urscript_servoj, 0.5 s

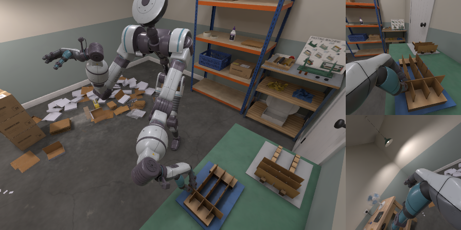R joints 61 27 -11 142 137 115 -77, 610 -407 443, 92 -33 -22, -33 -94 7, 119, tips 21 -14 152, 30 130 154, 6 130 155. L joints 86 -1 27 48 -75 -113 138, 837 510 76, 12 52 -85, 96 -29 -4, 0, tips 22 -48 153, 31 -66 155, 6 -68 154. Torso joints 435. Base. Camera 1141 563 793, -68 -29 -67, -37 93 -3
servoj([1.0731, 0.4643, -0.1899, 2.4745, 2.3877, 2.0092, -1.3487]) # right
rq_move(0) # right
set_thumb([0.021, -0.014, 0.152]) # right
set_index([0.030, 0.130, 0.154]) # right
set_middle([0.006, 0.130, 0.155]) # right
servoj([1.4973, -0.0257, 0.4752, 0.8317, -1.3040, -1.9706, 2.4167]) # left
rq_move(255) # left
set_thumb([0.022, -0.048, 0.153]) # left
set_index([0.031, -0.066, 0.155]) # left
set_middle([0.006, -0.068, 0.154]) # left
set_torso([0.435])
set_base([0.000, 0.000, 0.0000])

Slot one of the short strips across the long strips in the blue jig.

servoj([1.4964, -0.0260, 0.4757, 0.8310, -1.3035, -1.9706, 2.4175]) # left
rq_move(244) # left
set_thumb([0.022, -0.043, 0.153]) # left
set_index([0.031, -0.070, 0.155]) # left
set_middle([0.006, -0.072, 0.155]) # left
set_base([0.000, 0.000, -0.0001])
